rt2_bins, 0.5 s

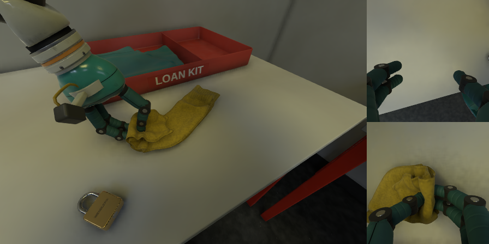R 389 -110 823, -18 -30 -94, 51 79 -35, 5, tips 0 -10 143, 12 12 145, -12 11 145. L 425 219 987, 15 -10 -98, -52 -85 1, 78, tips 0 48 146, 12 -47 147, -12 -47 147. Base. Head -40 45. Camera 170 -52 1046, 54 -46 -71, -64 -77 0

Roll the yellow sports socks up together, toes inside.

0 127 127 129 126 130 128 255 128 131 127 128 126 127 128 125 127 128 128 128 128 128 128 96 128 128 128 128 128 128 128 128 128 128 128 128 128 128
